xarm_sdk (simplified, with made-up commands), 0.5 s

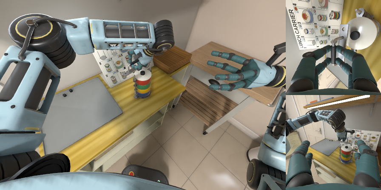R 441 -156 354, 12 99 -7, 99 -13 -3, 112, tips 19 -66 131, 19 66 131, -19 66 131, -19 -66 131. L 569 144 254, 38 55 -74, -44 -60 -67, 7, tips 19 12 131, 19 -11 131, -19 -12 131, -19 12 131. Base. Camera 129 14 565, 61 12 -78, 20 -98 0
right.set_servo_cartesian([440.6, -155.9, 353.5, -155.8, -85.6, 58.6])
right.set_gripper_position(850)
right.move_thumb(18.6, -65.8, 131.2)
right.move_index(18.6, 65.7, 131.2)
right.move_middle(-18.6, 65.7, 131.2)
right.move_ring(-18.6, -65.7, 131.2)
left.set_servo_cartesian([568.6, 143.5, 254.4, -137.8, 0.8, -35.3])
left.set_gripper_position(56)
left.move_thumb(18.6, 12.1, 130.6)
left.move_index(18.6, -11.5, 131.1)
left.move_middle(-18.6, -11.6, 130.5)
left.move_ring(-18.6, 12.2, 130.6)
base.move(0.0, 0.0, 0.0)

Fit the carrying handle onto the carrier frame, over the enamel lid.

right.set_servo_cartesian([440.3, -156.3, 353.6, -156.9, -85.7, 59.7])
left.set_servo_cartesian([582.8, 87.2, 253.7, -137.8, 0.1, -34.6])
left.set_gripper_position(0)
left.move_thumb(18.6, -2.7, 124.0)
left.move_index(18.6, 12.5, 119.0)
left.move_middle(-18.6, 11.2, 118.7)
left.move_ring(-18.6, -10.4, 118.9)
base.move(-0.1, 0.2, 0.0)
